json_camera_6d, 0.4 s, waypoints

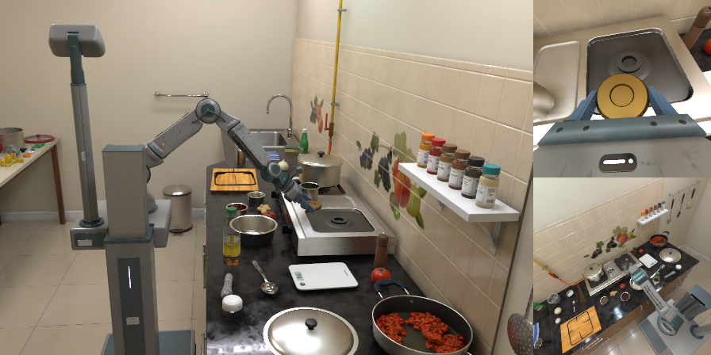R 185 118 1928, 75 62 22, 2 32 -95, 86. Base. Camera 861, 3 -95 -31
{"arm": {"position": [0.185, 0.118, 1.928], "rotation": [0.662, -0.714, -0.228, 0.016, 0.318, -0.948], "gripper": 0.086}, "base": [0.000, 0.000, 0.000]}

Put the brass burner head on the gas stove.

{"arm": {"position": [0.194, 0.120, 1.915], "rotation": [0.661, -0.710, -0.244, -0.012, 0.315, -0.949], "gripper": 0.076}, "base": [0.000, 0.000, 0.001]}
